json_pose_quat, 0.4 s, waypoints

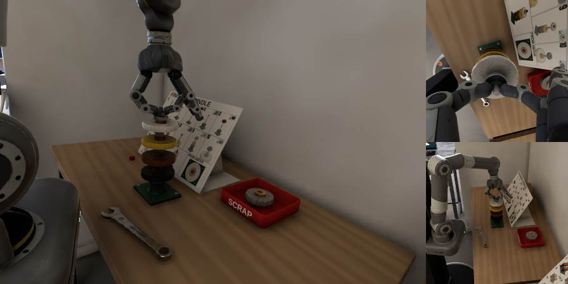R 358 340 243, 7 0 -100, 100 -5 7, 12, tips 0 -20 158, 30 104 173, 0 15 159, -30 99 175. Camera 199 -324 374, 42 86 -28, 91 -41 11
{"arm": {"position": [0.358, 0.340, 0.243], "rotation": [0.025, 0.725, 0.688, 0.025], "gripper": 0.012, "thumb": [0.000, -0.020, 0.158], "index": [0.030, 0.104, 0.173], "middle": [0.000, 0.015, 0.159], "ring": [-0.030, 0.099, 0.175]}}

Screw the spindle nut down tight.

{"arm": {"position": [0.357, 0.338, 0.242], "rotation": [0.033, 0.933, 0.358, 0.013], "gripper": 0.000, "thumb": [0.000, -0.015, 0.155], "index": [0.030, 0.108, 0.170], "middle": [0.000, 0.007, 0.155]}}
